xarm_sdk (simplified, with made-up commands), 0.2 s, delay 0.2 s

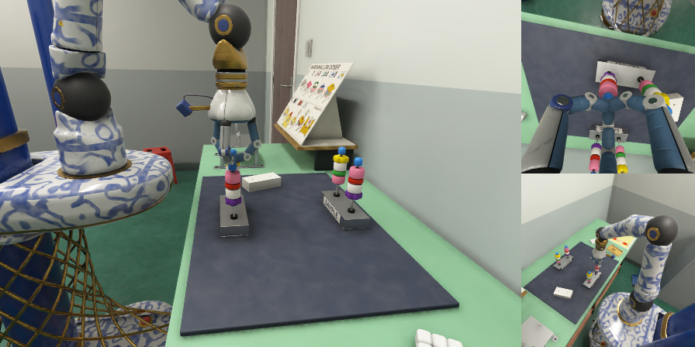R 387 -149 168, 1 0 -100, 35 94 0, 0, tips 0 -6 130, 6 3 130, -5 3 130. Base. Camera 361 -712 353, 14 93 -35, 99 -14 2
arm.set_servo_cartesian([386.6, -149.5, 167.8, 179.9, 0.4, 159.5])
arm.set_gripper_position(0)
arm.move_thumb(0.0, -6.1, 129.8)
arm.move_index(6.2, 3.3, 130.1)
arm.move_middle(-5.2, 3.4, 130.4)
base.move(0.0, 0.0, 0.0)

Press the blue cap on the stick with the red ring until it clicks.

arm.set_servo_cartesian([386.8, -148.4, 172.7, 179.8, 0.0, 159.4])
arm.set_gripper_position(138)
arm.move_thumb(0.0, -22.5, 133.6)
arm.move_index(19.0, 10.8, 132.0)
arm.move_middle(-19.0, 10.9, 132.2)
base.move(0.1, -0.1, 0.0)
